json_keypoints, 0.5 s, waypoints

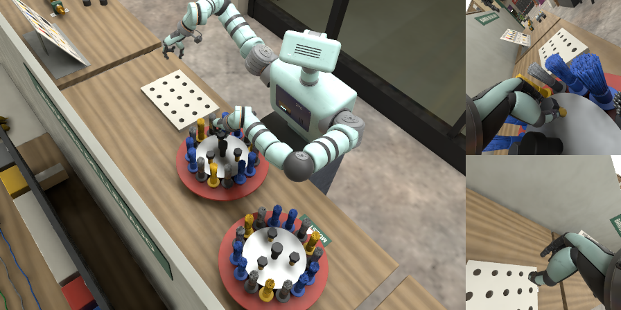R 370 -421 312, 0 0 -100, 83 -55 0, 22, tips 13 15 104, 13 63 105, 5 36 62. L 374 -115 133, 0 1 -100, -31 95 1, 13, tips 21 -22 104, 12 -57 105, 6 -38 52. Base. Camera 973 623 1291, -40 -44 -80, -78 63 4
{"right": {"points": [369.9, -421.0, 432.0, 352.0, -409.1, 312.0, 387.4, -432.5, 311.9], "thumb": [12.5, 14.8, 104.3], "index": [12.6, 63.5, 105.4], "middle": [5.4, 36.2, 62.1]}, "left": {"points": [373.8, -116.2, 252.8, 369.1, -99.7, 132.9, 379.1, -130.9, 132.7], "thumb": [21.4, -22.0, 104.2], "index": [12.4, -56.7, 105.1], "middle": [5.6, -38.1, 52.5]}, "base": [0.0, 0.0, 0.000]}

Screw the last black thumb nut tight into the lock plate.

{"right": {"points": [369.7, -421.0, 432.0, 351.9, -409.3, 312.0, 387.2, -432.6, 312.0], "thumb": [12.0, 14.9, 104.1], "index": [12.6, 63.3, 105.4], "middle": [5.5, 36.3, 61.6]}, "left": {"points": [373.1, -116.5, 253.2, 366.8, -95.0, 133.4, 379.6, -136.3, 133.1], "thumb": [17.8, -12.8, 104.4], "index": [13.0, -65.3, 105.4], "middle": [5.6, -37.1, 55.5]}}
